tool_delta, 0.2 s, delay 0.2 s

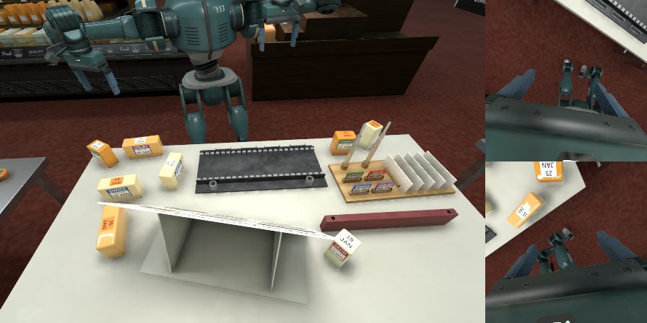R -498 362 701, 1 100 0, -96 1 28, 110. L 120 277 834, 1 100 0, -95 1 -30, 110. Base. Camera 595, -1 73 69, 100 2 0

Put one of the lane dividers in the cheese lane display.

R500500500 L500500500 B544544448
